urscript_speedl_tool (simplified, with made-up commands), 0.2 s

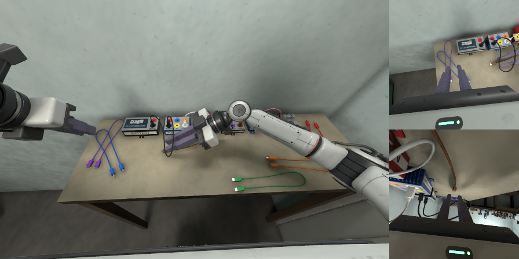R -88 416 281, -86 50 -13, 15 0 -99, 21. L -304 302 252, -2 88 47, 100 1 4, 21. Base. Head -2 50. Camera 1339, 0 76 65, 100 0 0

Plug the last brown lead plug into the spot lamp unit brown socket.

right: speedl(in_tool([0.001, -0.004, 0.001, 0.00, 0.00, 0.00]), a=5)
right: rq_move(214)
left: speedl(in_tool([0.000, 0.000, 0.000, 0.00, 0.00, 0.00]), a=5)
left: rq_move(214)
set_base([0.000, 0.000, 0.00])
set_head([0.00, 0.00])
